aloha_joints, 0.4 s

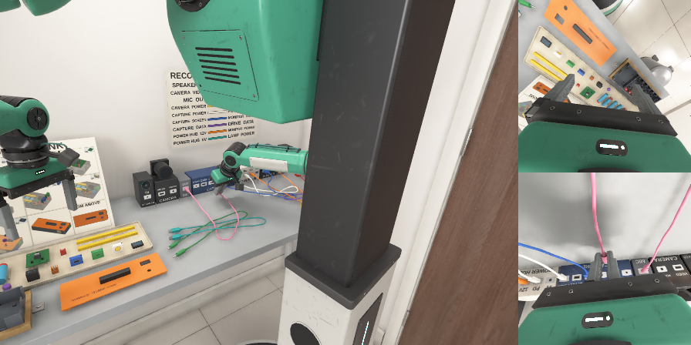R joints -3 14 -21 94 -2 -58 28, 517 -215 40, 50 -2 -87, 4 100 0, 10. L joints 19 68 -52 125 53 -78 77, 368 342 212, 0 0 -100, -41 91 0, 110. Torso joints 841. Base. Camera -291 397 548, 64 -66 -39, -70 -71 5
[0.323, 1.192, -0.915, 2.185, 0.934, -1.360, 1.336, 1.00, -0.058, 0.241, -0.360, 1.632, -0.030, -1.015, 0.482, 0.09, 0.841, 0.000, 0.000, 0.000]

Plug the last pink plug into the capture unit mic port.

[0.324, 1.190, -0.915, 2.184, 0.934, -1.361, 1.335, 1.00, -0.030, 0.215, -0.314, 1.680, -0.059, -1.120, 0.529, 0.00, 0.841, 0.000, 0.000, 0.000]
